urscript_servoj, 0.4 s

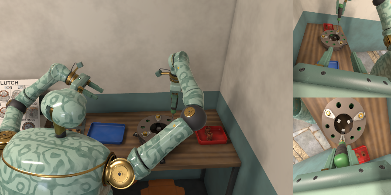R joints 157 47 -120 78 -107 132 -118, 541 -344 272, -2 3 -100, 99 11 -1, 29. L joints 96 35 -46 108 -90 78 142, 494 9 286, 0 -91 -42, -100 0 0, 52. Torso joints 169. Base. Camera -515 -482 991, 81 21 -55, 26 -97 2
servoj([2.7345, 0.8118, -2.0985, 1.3664, -1.8615, 2.3082, -2.0552]) # right
rq_move(188) # right
servoj([1.6806, 0.6040, -0.8087, 1.8886, -1.5738, 1.3536, 2.4768]) # left
rq_move(134) # left
set_torso([0.169])
set_base([0.000, 0.000, 0.0000])

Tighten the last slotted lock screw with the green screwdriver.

servoj([2.7287, 0.8247, -2.0891, 1.3847, -1.8614, 2.2920, -2.0338]) # right
rq_move(255) # right
servoj([1.6811, 0.6033, -0.8090, 1.8873, -1.5738, 1.3541, 2.4764]) # left
